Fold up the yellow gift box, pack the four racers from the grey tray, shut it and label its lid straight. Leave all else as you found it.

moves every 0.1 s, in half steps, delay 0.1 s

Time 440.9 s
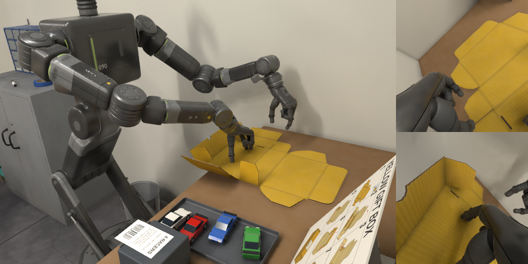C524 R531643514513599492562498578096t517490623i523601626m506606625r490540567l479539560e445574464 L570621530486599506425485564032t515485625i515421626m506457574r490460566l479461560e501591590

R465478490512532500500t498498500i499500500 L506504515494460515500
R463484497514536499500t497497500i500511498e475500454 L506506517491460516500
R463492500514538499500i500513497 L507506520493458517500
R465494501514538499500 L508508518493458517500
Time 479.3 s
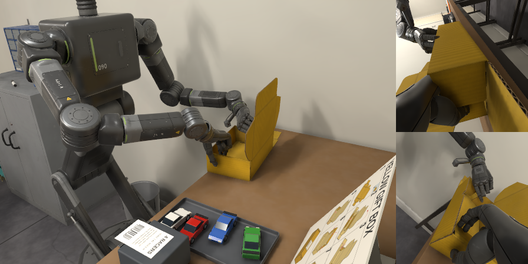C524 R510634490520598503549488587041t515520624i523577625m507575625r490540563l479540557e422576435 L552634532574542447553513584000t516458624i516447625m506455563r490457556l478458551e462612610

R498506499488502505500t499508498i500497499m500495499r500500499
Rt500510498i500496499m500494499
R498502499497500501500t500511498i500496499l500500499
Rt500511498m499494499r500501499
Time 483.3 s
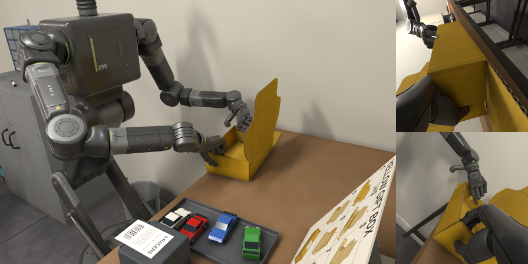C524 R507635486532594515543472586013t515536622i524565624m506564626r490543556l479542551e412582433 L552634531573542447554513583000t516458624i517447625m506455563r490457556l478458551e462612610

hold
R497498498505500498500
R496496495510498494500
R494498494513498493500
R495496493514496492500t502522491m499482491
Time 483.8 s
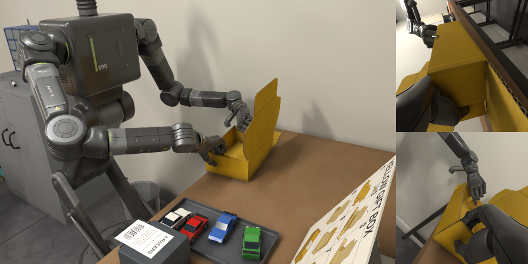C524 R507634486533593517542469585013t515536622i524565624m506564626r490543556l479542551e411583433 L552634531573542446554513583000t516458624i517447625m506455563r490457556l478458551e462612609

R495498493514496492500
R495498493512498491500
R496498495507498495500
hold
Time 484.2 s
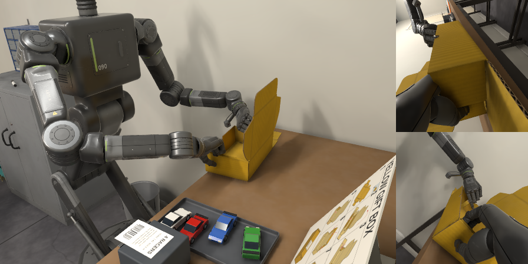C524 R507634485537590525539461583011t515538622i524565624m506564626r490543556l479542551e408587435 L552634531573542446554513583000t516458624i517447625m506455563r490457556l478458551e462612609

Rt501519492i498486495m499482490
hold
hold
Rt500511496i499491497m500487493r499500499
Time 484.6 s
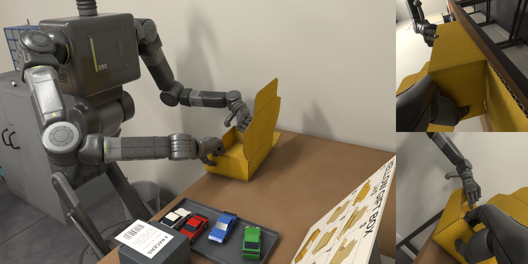C524 R506634485537589526538459583010t515538622i524564624m506563625r490543556l479542551e408588435 L552634531573542446554513583000t516458624i517447625m506455563r490457556l478458551e462612609

Rt500509497i499493498
hold
R500500500496500503500t499506498i499495498m500490494e506488494
R503502499486502513500t499504499i499496499m500491495e523468488 Lt507472486i507533480
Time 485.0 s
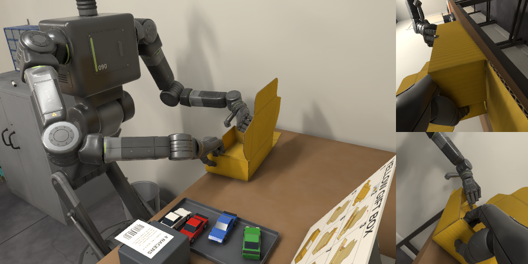C524 R507634485537589526538460583010t515537622i523563624m506562625r489543556l478542551e408588435 L552634531573542446554513583000t516458624i517447625m506455563r490457556l478458551e462612609

R507504499475504520500t499502500i499497499m500492496
R512506500469504524500t499502500i500498500m499494497
R510510499469504524500t499504499m499493497
R508514498477504521500t500506499i500498500
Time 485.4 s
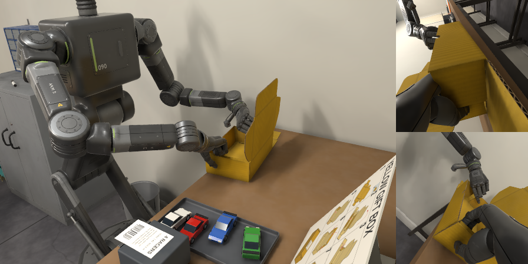C524 R508635485528595514543475587012t514535623i523562624m507561624r489543556l478542551e415580433 L552634531573542446554513583000t516458624i517447625m506455563r490457556l478458551e462612609

R506518494490502517500t500508498i500497499m500493498
R504524493508500511500t500509498i500496499
R499526493515498506500
R498526495t502512496i499498499m499495499
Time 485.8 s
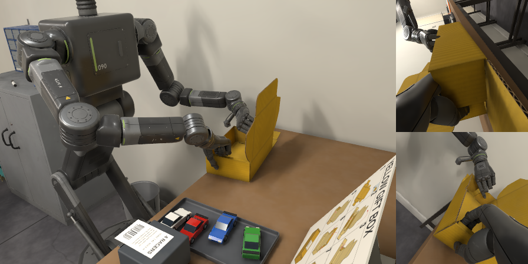C524 R509636485517598507546486588012t514534624i523561624m507560623r489544555l478542551e421576434 L552634531573542447553513584000t516458624i517447625m506455563r490457556l478458551e462612609

R498528495507500504500
R500530496
R501530498i500499500l500499500
hold
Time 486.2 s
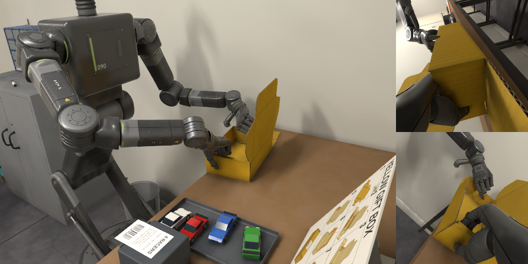C524 R509636485518598510545483588012t514533624i523560623m506559623r489544555l478542550e421578435 L551634531574542447553513584000t516458624i517447625m506455563r490457556l478458551e462612609

R501530498
Rm500497499
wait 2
R499520497t501508498m500498500 Lt504482493i504521490
R498510499t500501500m500499500 L501498498t501497499i501504499
R498500499t500499500i500501500m500501500e502494497 L501496498t500501500i500499500
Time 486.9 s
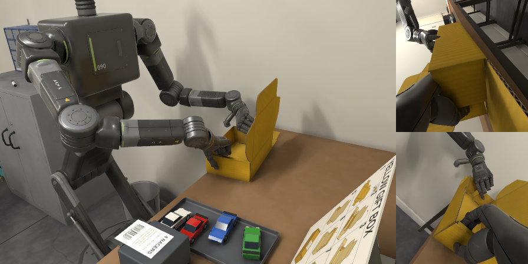C524 R509636485518598510545483588013t514532624i523560624m506559624r489544555l478542550e421578435 L551634531573542447554513583000t516459624i516447625m506455563r490457556l478458551e462612609

R498486499t500498500i500502500m500501500 Lt500501500i500499500
R498454499t500498500i500503500m500502500 L501496498t501502500i500499500
R499418502t500498500i500503500m500503500 L498490499t501502500i500498500
R505400507500500500500t500493500i500509501m500510500r500499502l500499501 L490460501t500508500i499493499m500501503r500502502l500501502
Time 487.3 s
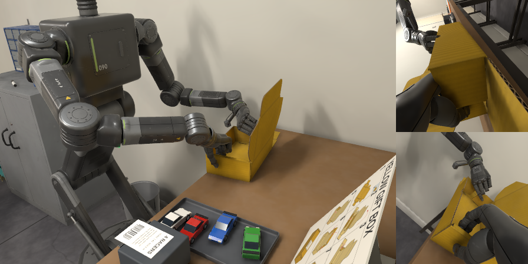C524 R509631485516598511546483587017t514529624i523562624m506561624r489543555l478541551e421575434 L552634531573542446554513583000t516461624i517444626m506455563r490457556l478458551e462612610

R514406517496500503500t501487500i501515501m500515501r500499504l500499503 L480430507t499511500i498489499r500501504l501503503
R541432541492500507500t501483500i501520501m500519501r500498507l501498506e562446525 L466414516503498499500m500501507r500503505l501502505
R567462565487498511500t501481500i501521501m500519501r500500505l501500504 L450420527506492501500i499495500m500501504r500501506l500501503
R580496574484498512500t500481501i500520501m500519501r500500502l501500502 L431440546510484503500l500500502
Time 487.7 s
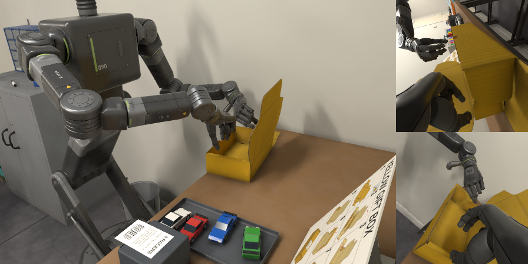C524 R514616490513599508547487588050t515515624i524580625m506579625r490541561l478540555e426566433 L548622533574542447553512584012t515472624i515434625m507456568r490460560l479461555e462610615

R570524567485498510500t500484501i500518500m500519500r500500502l501500502 L415462563513478505500m500500502r500500504l500500502e412482568
R543556542490500506500t500484499i500512500m500518500l500500502 L403474572515474506500l501501502e394482560
R517574519495500502500t500488498r500500502 L406476567516476504500m500500502r500500502l501500502e391480544
R500560500i500504499r500500502l500500502 L435484544510484503500m500500502l501500502e425484527
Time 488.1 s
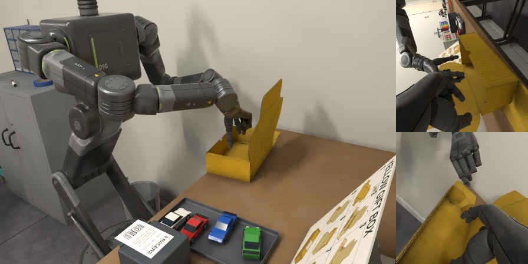C524 R526620501507600500546497589090t515495625i524601625m506600626r490541563l478540557e442563450 L535616544578548460542507590013t515473624i515433625m507456570r490460565l478461557e447606627

R497528496m500502500 Lm500500502r500500501
L496498503m500500502l500500501
Rr500499501 Lm499500502
Ri500501500 Lm499500502
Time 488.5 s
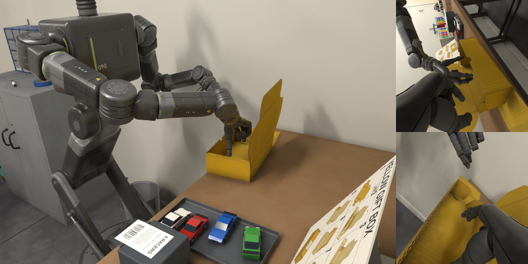C524 R526628501507600499546498589096t515488623i524605624m506606626r490541565l478540559e442567453 L527614550580550468536503593013t515473624i515433625m507457572r490460566l479461559e438604631

hold
hold
R497498496 L498500495
hold
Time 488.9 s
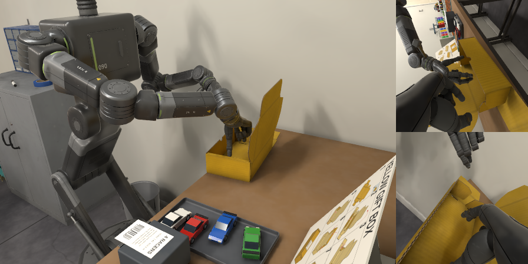C524 R526628501507600499546498589096t515488623i524605625m506606626r490541566l478540559e442567453 L527614550580550468536503593013t515473624i515433625m506457574r490460566l479461559e438604631

hold
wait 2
Lt500501500i500498501m500500501
Lt500509502i500490502m500499510
Lt500523502i501477502m499486535
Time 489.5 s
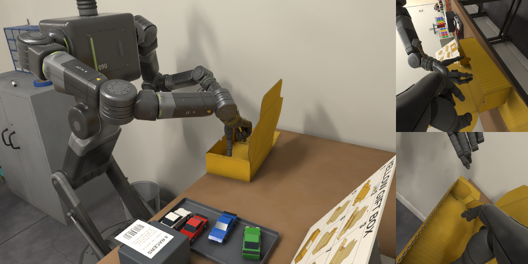C524 R526628500507600499546498589096t515488623i524605625m506606626r490541566l478540559e442567453 L527614550580550468536503593014t515473624i515432626m506457574r490460566l479461559e438604630

Lt500532500i504469499m498456548
Lt500530497i505475498m499442538
Li504484497m500458517
Li505493498m502476501
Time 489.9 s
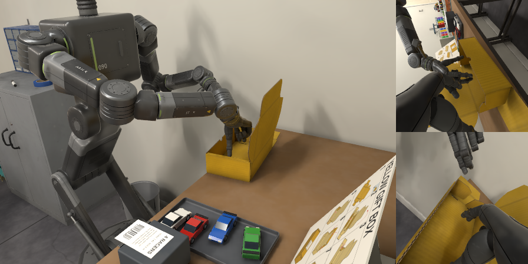C524 R526628500507600499546498589096t515488623i524605625m506606626r490541566l478540559e442567453 L527614550580550468536503593088t515507625i519399626m504410626r490460566l479461559e438604630

Li504497499m502489499
hold
R498514499 L494508503501498498500t500495501i501504500m501508500
R498542499 L486522513504498497500t500489501i501510500m500513500
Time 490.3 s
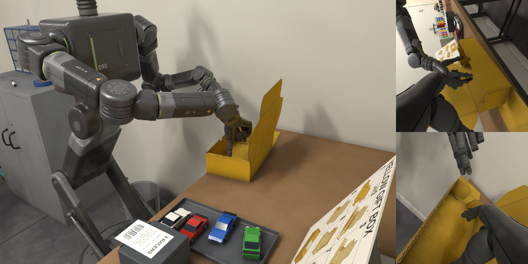C524 R526628500507600499546498589096t515488623i524605625m506606626r490541566l478540559e442567453 L527614550580550468536503593096t515512623i523397625m506394625r490460566l479461559e438604630

R498564499 L478536520506496494500t500486501m500512500
R498566499 L476540523506496494500t500488500i500505498m500511500
R500556500 L474542522504496493500t500489500i500507499m500512500
R500546500 L474542522504496493500t500495500i500510500m500505500
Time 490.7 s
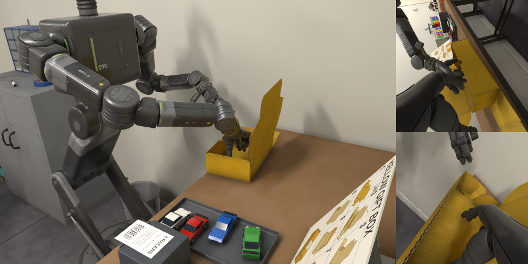C524 R526639501507600499546498589096t515488623i524605625m506606626r490541566l478540559e442572457 L523621554582549471533499594072t515496624i524408625m506411625r490460566l479461559e431603632

R491532491e496508503 L474544522506496494500t500495500i500506500m500505500e454488504
R476516473e483500468 L476544523506496494500t500496500i500505500e458488502
R461512451e469500444 L478544520506496494500t500493500i500502500m500504500r500500499e462488502
R454512442t502499500e461504439 L482544515504496493500t500499500m500501500r499500500e470488501
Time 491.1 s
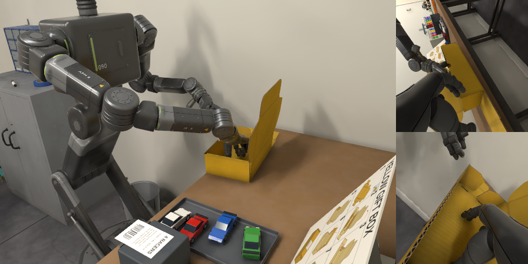C524 R524643499508600499546497589096t513489623i524605625m506608625r490541566l478540559e441574458 L519629559585546475531495595058t515490624i524417625m506418625r490460566l479461559e423600633

R452512439t503498500 L484546512504496493500t500496500i500503500m500502500r499500500e477492501
R452512442t504498500 L490550510503496495500t500501500i500501500m500499500r500500501e483496497
R454512442t504497499m501497500 L493552508505496496500e490502494
R454512442t505497499 L497552505505496496500i500499500m500499500e494504490
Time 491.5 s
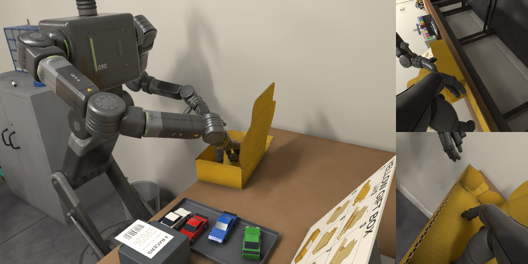C524 R516643489508600499546497589096t513490623i524605625m506608625r490541566l478540559e434574446 L516638561588543478528492596053t515487624i524419625m506419625r490460566l479461559e417599633

R454512442t505497499m501496500 L500550500502496497500e496510486
R451512441m501496501 L505552496500496496500
R460514453 L508552493500496496500
R474518469t503498500 L509554491502496497500
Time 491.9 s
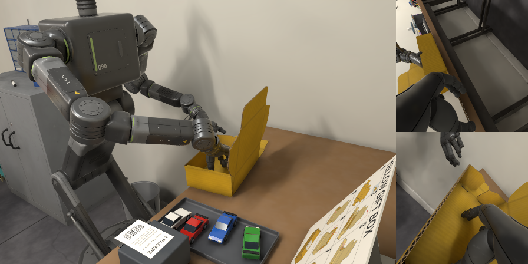C524 R509643480508600499546497589096t516488623i524605625m507607625r490541566l478540559e427574438 L516648562589540480525490596055t515488624i524418625m506418625r490460566l479461559e417600630

R487520486m500496501 L508542493
Ri500502499 L506524494
L503506495500500500500
Rm500496502
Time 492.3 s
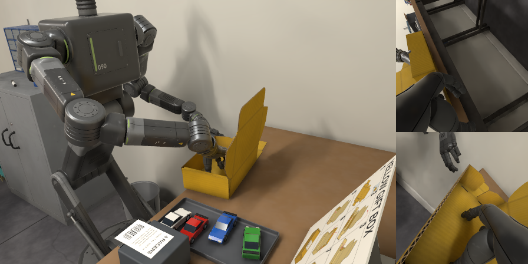C524 R507643478508600499546497589096t516487623i524604625m507607625r490541566l478540559e424574436 L518655561590539482524489597055t515488624i524418625m506418625r490460566l479461559e417604625

Rt502499499i500503499
L505498496
L522500489499500497500
L544500483497500494500
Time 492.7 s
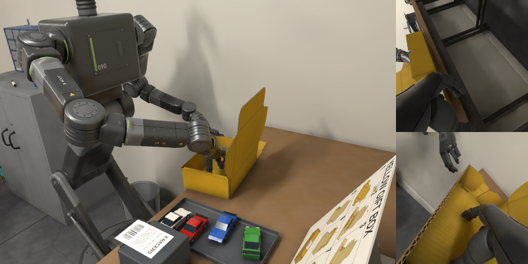C524 R507643478508600500546496589096t515488623i524606624m507607625r490541566l478540559e424574436 L518655561590539482524489597055t515488624i524418625m506418625r490460566l479461559e417604625

Ri500499500m500496501 L559500476496500491500
Rt503497499i500499500 L559498476496500491500
Rt504497500 L540486481
Rt503497500m499496501 L518470492
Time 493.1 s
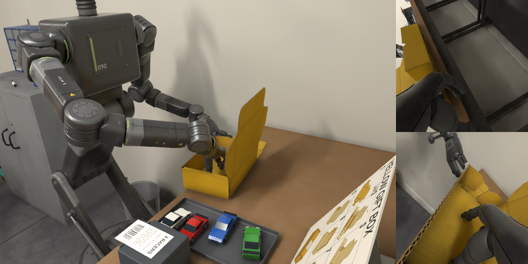C524 R507643478508600500546496589096t516488622i524603625m507606625r490541566l478540559e424574436 L528655557592534481523491597055t515488624i524418625m506418625r490460566l479461559e424609620

Ri500504499 L503442495503500506500e514480540
Ri500505498 L497422494507502513500e510480535
L494402483510502519500e505496507
Rt502499499i501505498 L491396475514500528500e506516473
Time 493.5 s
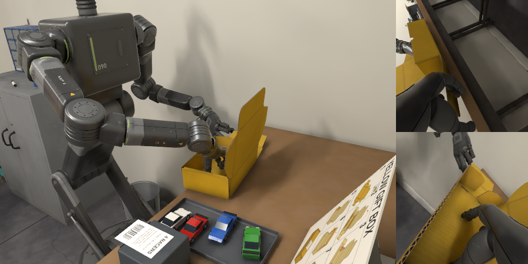C524 R507643478508600499546497589096t515487623i523604625m506606625r490541566l478540559e424574436 L529644556590538481525489596055t515488624i524418625m507418625r490460566l479461559e427607625

Rt502499500m500496502 L489396466517498535500e531530457
L491404463518498537500m499500500e563530457
Rt503499500i500502500 L490418456517500539500e594528458
L490428453516502541500e615520458
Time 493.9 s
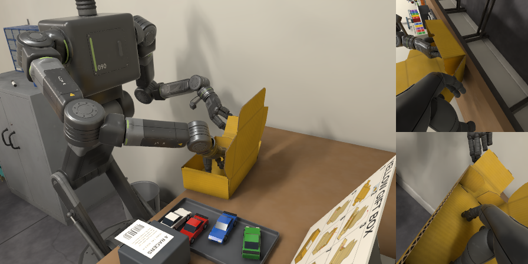C524 R507643478508600500546496589096t515487623i524605624m506606626r490541566l478540559e424574436 L526628551582555485527485595055t515488624i524418625m507418625r490460566l479461559e431611619

L490440449518502542500e625512453
Rm500496501 L487448445518504542500e630504444
Rt502499500i500500501 L491458442516504541500m499499500e624498434
L492466441515504543500
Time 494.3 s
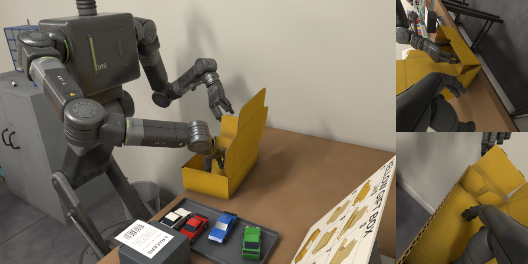C524 R507643478509600500546496589096t516487623i524607624m506606626r490541566l478540559e424574436 L523616542563578492533482593055t515488624i524418625m506419625r490460566l479461559e453613611

Rt502500500 L494472442515502543500e613480437
L494478442516502541500e609464456
Rt501501500 L497484439515504543500e605454467
L501490436513504542500e595450466
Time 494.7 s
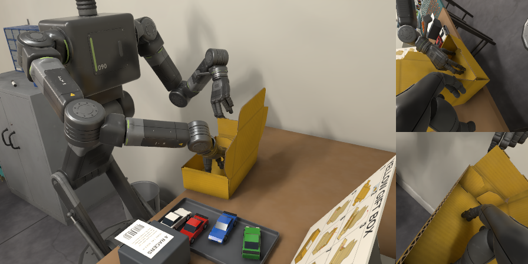C524 R507643478508600500546496589096t516487623i524605625m506606625r490541566l478540559e424574436 L521612532540592500540482590055t515488624i524418625m506418625r490460566l479461559e474610600

L503502442501504539500e564464476
Rm500496501 L500514450488504534500e526486487
L499526465473506528500m501498500
Rt501502501 L497528476466506524500
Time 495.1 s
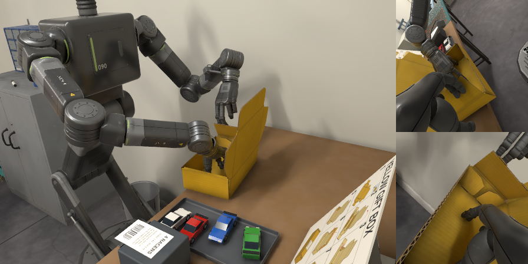C524 R507643478508600500546496589096t516486622i524605625m506606625r490541566l478540559e424574436 L520613522516599499545494589054t515488624i524418625m506420625r490460566l479461559e488603595

L495532484463506521500
Rt500503501 L495532488463506518500m500497501
L497536489463506518500m500500501
L498536492463506518500i500497500m500501500
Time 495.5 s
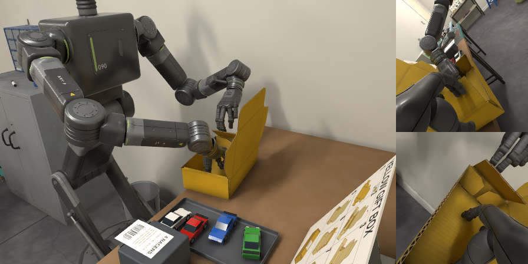C524 R507643478508600500546497589096t516487623i524605625m506606625r490541566l478540559e424574436 L519619519502597474548522585055t515488624i523420625m506417626r490460566l479461559e482607595

L499536493462506520500
Rt501503500m500496501 L498536492463506518500i500496500
L497538489464506519500
L496540486464506519500i501496501
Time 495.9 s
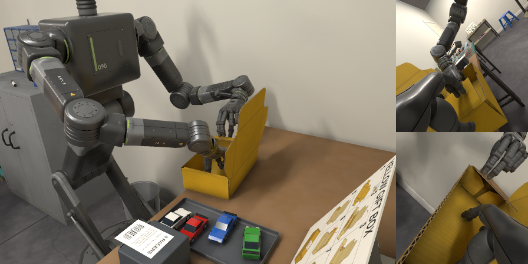C524 R507643478508600499546497589096t515487622i524605625m506607625r490541566l478540559e424574436 L518625517488586451547548574055t515488624i523419625m506418625r490460566l479461559e476610595

Rt503504501 L497532489474504513500
Rt503504501 L497518494487502507500
Rt503506501 Li500501500
Li500497500
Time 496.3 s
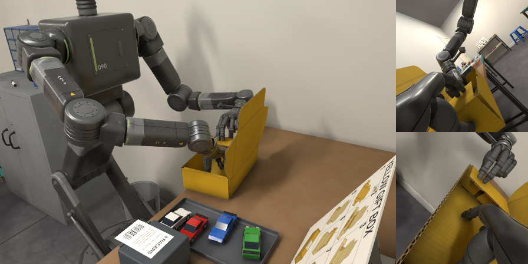C524 R507643478508600499546497589096t516487622i524605625m507608625r490541566l478540559e424574436 L517629515480577439544563565057t515488624i524415626m506418625r490460566l479461559e473612591

Lt500495500i499500500m500502500r500500499
Rm500493502 Lt501492500i499502500m500504500r500500497l500499498
Rt502504501 Lt501492499l501500497
Lr500500497l501500497
